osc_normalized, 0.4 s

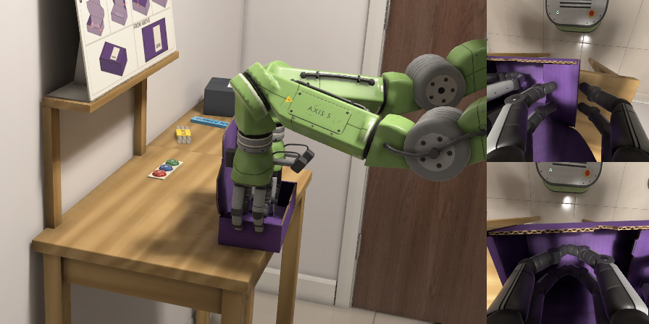R 493 -30 836, 0 6 -100, -7 100 6, 0, tips 18 -5 144, 18 4 145, -18 4 145, -18 -5 145. L 484 94 877, 1 -17 -99, -7 98 -17, 33, tips 18 24 147, 18 -25 147, -18 -26 147, -18 25 147. Base. Camera 188 1383 1498, 22 -90 -36, -96 -26 6

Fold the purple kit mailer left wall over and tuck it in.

[0.000, 0.000, 0.000, 0.000, 0.000, 0.000, 0.99, 0.000, 0.000, 0.000, 0.000, 0.000, 0.000, 0.000, 0.000, 0.000, 0.000, 0.000, 0.000, 0.002, 0.007, -0.139, 0.195, 0.015, 0.001, 0.74, 0.000, -0.039, -0.013, 0.000, 0.065, -0.020, 0.000, 0.061, -0.019, 0.000, -0.056, -0.019, 0.000, 0.000, 0.000]
